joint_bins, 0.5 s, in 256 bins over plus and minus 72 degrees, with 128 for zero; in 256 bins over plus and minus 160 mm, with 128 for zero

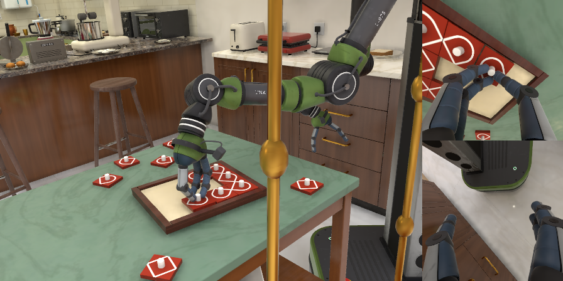R joints 49 -7 68 -32 -111 -56, 128 -356 611, -29 33 -90, 96 9 -28, 126, tips 0 -75 146, 12 74 147, -12 74 147. L joints 25 28 73 -24 -69 -140, 614 511 856, -1 -1 -100, 47 88 -2, 2, tips 0 9 145, 12 -14 147, -12 -5 145. Torso joints 628. Base. Camera 480 1286 1293, 10 -93 -36, -99 -8 -7

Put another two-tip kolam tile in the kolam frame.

128 128 128 128 128 128 255 128 128 128 128 128 128 128 128 128 128 128 128 128 129 128 11 128 133 129 128 121 130 128 126 128 128 128 128 128
